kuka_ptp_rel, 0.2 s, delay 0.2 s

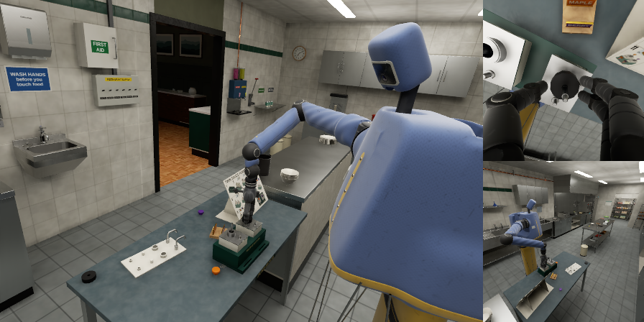R joints 97 58 -124 124 -65 -12 -126, 562 -351 171, 0 0 -100, 14 -99 0, 57, tips 0 -41 177, 15 39 178, -15 39 178. Torso joints 910. Base. Camera 250 842 921, 28 -90 -34, -94 -32 8

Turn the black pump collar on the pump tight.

PTP_REL {A1 0.58, A2 -0.21, A3 -0.87, A4 -0.02, A5 0.54, A6 0.12, A7 -15.80}
